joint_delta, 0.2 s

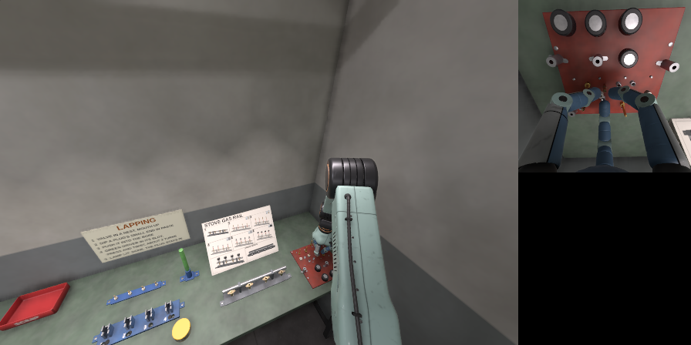R joints 55 45 101 12 31 -104, 270 -424 54, 0 0 -100, 77 63 0, 14, tips 0 -15 146, 13 8 146, -13 7 146. Torso joints 288. Base. Camera 41 152 800, 67 -56 -49, -64 -77 0

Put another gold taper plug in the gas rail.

R498518496505485496501t500501500i500500500m500500500
